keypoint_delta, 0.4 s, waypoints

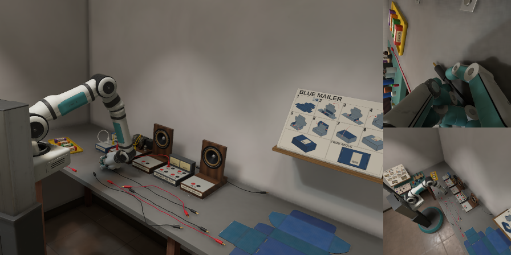R -446 775 1574, -64 56 53, -2 67 -74, 26, tips 0 24 110, 12 -7 145, -16 -19 81, -12 10 146, -16 -5 147. Base. Camera 787, 3 30 95, 100 -9 0

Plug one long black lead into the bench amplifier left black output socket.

R499502500501503497501497503t500505490i493509495m503502512r512497496l500500500 B500500500
